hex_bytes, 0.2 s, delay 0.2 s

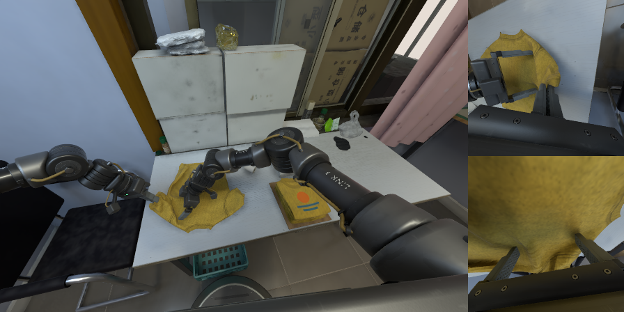R -225 632 326, -56 82 -11, 19 0 -98, 108. L -314 560 310, 46 88 9, -89 45 12, 3. Base. Camera 649, 0 71 70, 100 0 0

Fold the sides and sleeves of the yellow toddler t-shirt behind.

80080080080080080004F7D87538037B780F7BCFFF800800800
